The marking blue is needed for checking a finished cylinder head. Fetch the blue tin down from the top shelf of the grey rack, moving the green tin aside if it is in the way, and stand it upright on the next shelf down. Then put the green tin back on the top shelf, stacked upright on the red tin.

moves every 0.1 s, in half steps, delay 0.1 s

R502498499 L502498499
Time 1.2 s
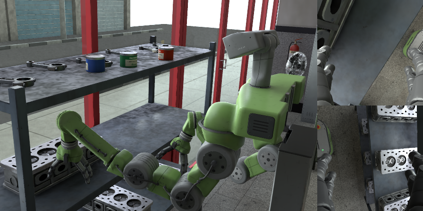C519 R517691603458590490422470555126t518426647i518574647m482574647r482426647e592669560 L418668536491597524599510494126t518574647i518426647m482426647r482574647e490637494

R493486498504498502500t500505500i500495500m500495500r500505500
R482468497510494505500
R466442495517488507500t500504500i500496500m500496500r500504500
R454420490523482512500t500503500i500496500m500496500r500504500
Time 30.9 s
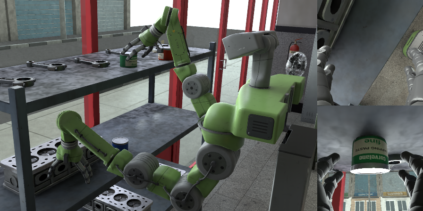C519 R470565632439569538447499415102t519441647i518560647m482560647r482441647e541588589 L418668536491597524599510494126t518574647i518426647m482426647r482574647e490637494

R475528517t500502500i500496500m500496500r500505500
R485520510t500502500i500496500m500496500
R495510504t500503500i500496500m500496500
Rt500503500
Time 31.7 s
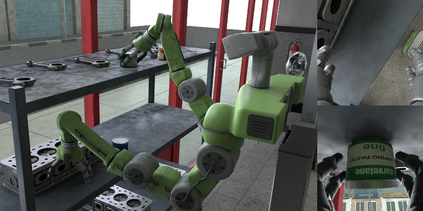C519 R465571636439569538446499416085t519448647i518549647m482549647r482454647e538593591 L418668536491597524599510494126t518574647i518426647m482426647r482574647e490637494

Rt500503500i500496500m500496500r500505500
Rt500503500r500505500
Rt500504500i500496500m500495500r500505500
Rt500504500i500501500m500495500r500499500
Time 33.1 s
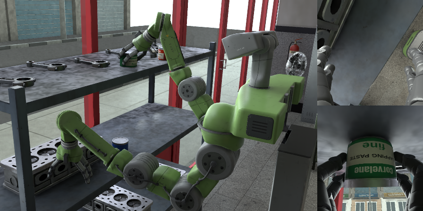C519 R464569636439570538446499416072t519456647i518544647m482542646r482458646e537591591 L418668536491597524599510494126t518574647i518426647m482426647r482574647e490637494

R505476496
R505488496
hold
hold
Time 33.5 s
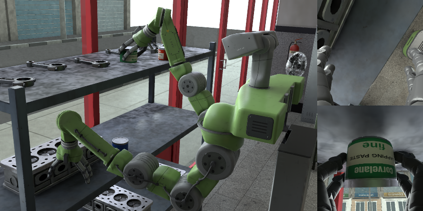C519 R464565636439570538446499416072t519456647i518544647m482542646r482458646e538587591 L418668536491597524599510494126t518574647i518426647m482426647r482574647e490637494

R516488512500504500500
R529478528500506500500
R545464546500510500500
R557458559500512500500
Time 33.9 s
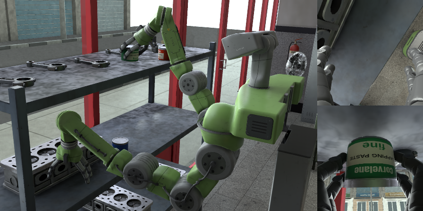C519 R466563639440570539445499417072t519456647i518544647m482542646r482458646e539585593 L418668536491597524599510494126t518574647i518426647m482426647r482574647e490637494

R565454566501514502500
R568454566501514502500
R569456564501514502500
R569458564500516500500
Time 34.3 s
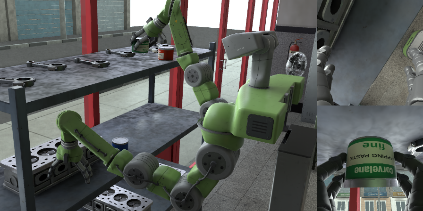C519 R478554653444569545437499422072t519456647i518544647m482542646r482458646e545576599 L418668536491597524599510494126t518574647i518426647m482426647r482574647e490637494

R569464564500516500500
R572466565501516502500
R572474567501516502500
R569482570501518502500
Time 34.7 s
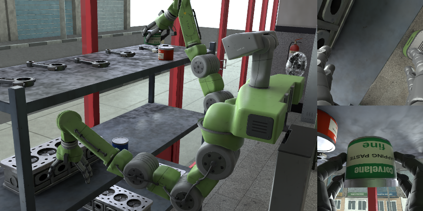C519 R493547667449570550429499430072t519456647i518544647m482542646r482458646e552568605 L418668536491597524599510494126t518574647i518426647m482426647r482574647e490637494

R562496571501518502500
R552506569501516502500
R536516559501514502500
R522524547500512500500
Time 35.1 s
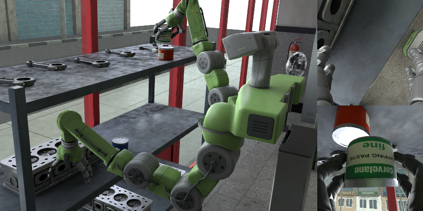C519 R505546683455569556421498439072t519456647i518544647m482542646r482458646e558566612 L418668536491597524599510494126t518574647i518426647m482426647r482574647e490637494

R512526532499508498500
R506520519500506497500e498506507
R504510505e496502501
hold
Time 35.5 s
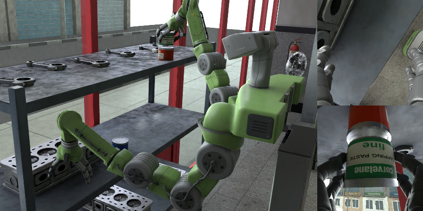C519 R508551692459570558417498444072t519456647i518544647m482542646r482458646e559569616 L418668536491597524599510494126t518574647i518426647m482426647r482574647e490637494

hold
hold
hold
hold
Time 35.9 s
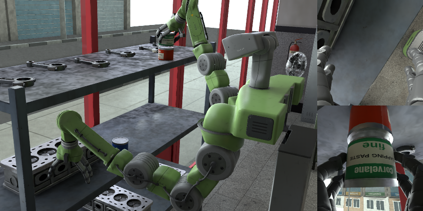C519 R508551692459570559417499444072t519456647i518544647m482542646r482458646e559569615 L418668536491597524599510494126t518574647i518426647m482426647r482574647e490637494

hold
R501496492
R502496490
hold
